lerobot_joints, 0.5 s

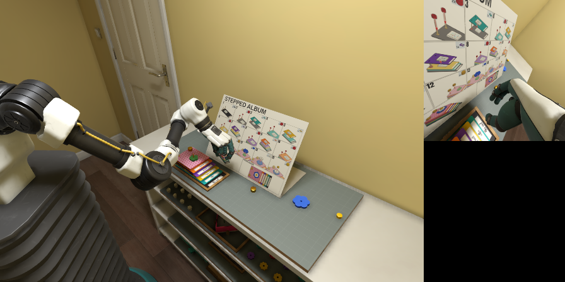R joints 10 38 86 1 -105 100, 359 -574 930, 0 0 -100, -34 -94 -1, 28, tips 15 25 125, 24 68 125, 7 68 125, -10 40 66, -21 39 59. Torso joints 440. Base. Camera -468 -675 1558, 82 14 -56, 11 -99 -8
{"j1.pos": 9.7, "j2.pos": 38.3, "j3.pos": 86.0, "j4.pos": 1.4, "j5.pos": -105.4, "j6.pos": 100.2, "grip.pos": 29, "thumb_x.pos": 14.9, "thumb_y.pos": 25.3, "thumb_z.pos": 124.7, "index_x.pos": 23.7, "index_y.pos": 68.3, "index_z.pos": 124.9, "middle_x.pos": 6.6, "middle_y.pos": 68.1, "middle_z.pos": 125.5, "ring_x.pos": -10.0, "ring_y.pos": 40.4, "ring_z.pos": 66.3, "little_x.pos": -21.0, "little_y.pos": 38.8, "little_z.pos": 59.3, "t1.pos": 439.5, "forward.pos": 0.0, "left.pos": 0.0, "turn_left.pos": 0.0}

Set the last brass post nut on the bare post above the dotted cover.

{"j1.pos": 6.4, "j2.pos": 48.9, "j3.pos": 70.1, "j4.pos": 14.4, "j5.pos": -97.7, "j6.pos": 112.0, "grip.pos": 29, "thumb_x.pos": 15.1, "thumb_y.pos": 25.4, "thumb_z.pos": 124.8, "index_x.pos": 23.7, "index_y.pos": 68.4, "index_z.pos": 124.9, "middle_x.pos": 6.6, "middle_y.pos": 67.9, "middle_z.pos": 125.4, "ring_x.pos": -10.2, "ring_y.pos": 40.3, "ring_z.pos": 66.0, "little_x.pos": -20.6, "little_y.pos": 38.9, "little_z.pos": 59.4, "t1.pos": 439.5, "forward.pos": 0.1, "left.pos": 0.1, "turn_left.pos": 0.0}
